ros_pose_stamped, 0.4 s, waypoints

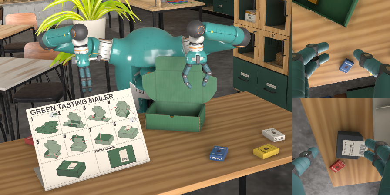R 522 -240 1026, 1 1 -100, 94 35 1, 85, tips 0 -52 145, 12 50 147, -12 50 146. L 518 240 1021, -2 0 -100, -17 98 1, 44, tips 0 31 146, 12 -30 147, -12 -30 147. Base. Camera 2294 197 1608, -94 -9 -34, -8 100 -5
right_pose: {position: {x: 0.5220, y: -0.2398, z: 1.0258}, orientation: {x: 0.572, y: 0.820, z: 0.005, w: 0.001}}
right_gripper: {position: 0.0850}
right_thumb: {thumb_x: 0.0000, thumb_y: -0.0518, thumb_z: 0.1455}
right_index: {index_x: 0.0115, index_y: 0.0501, index_z: 0.1469}
right_middle: {middle_x: -0.0115, middle_y: 0.0503, middle_z: 0.1465}
left_pose: {position: {x: 0.5179, y: 0.2402, z: 1.0209}, orientation: {x: 0.088, y: -0.996, z: -0.002, w: 0.008}}
left_gripper: {position: 0.0445}
left_thumb: {thumb_x: 0.0000, thumb_y: 0.0314, thumb_z: 0.1456}
left_index: {index_x: 0.0115, index_y: -0.0304, index_z: 0.1466}
left_middle: {middle_x: -0.0115, middle_y: -0.0300, middle_z: 0.1470}
base: {forward: 0.0000, left: 0.0000, turn_left: 0.000}

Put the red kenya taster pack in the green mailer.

right_pose: {position: {x: 0.5221, y: -0.2399, z: 1.0256}, orientation: {x: 0.572, y: 0.820, z: 0.004, w: 0.001}}
right_gripper: {position: 0.0851}
right_thumb: {thumb_x: 0.0000, thumb_y: -0.0520, thumb_z: 0.1454}
right_index: {index_x: 0.0115, index_y: 0.0505, index_z: 0.1469}
right_middle: {middle_x: -0.0115, middle_y: 0.0509, middle_z: 0.1464}
left_pose: {position: {x: 0.5182, y: 0.2398, z: 1.0210}, orientation: {x: 0.087, y: -0.996, z: -0.002, w: 0.007}}
left_thumb: {thumb_x: 0.0000, thumb_y: 0.0312, thumb_z: 0.1455}
left_index: {index_x: 0.0115, index_y: -0.0301, index_z: 0.1465}
left_middle: {middle_x: -0.0115, middle_y: -0.0301, middle_z: 0.1469}
base: {forward: 0.0083, left: -0.0004, turn_left: -0.146}
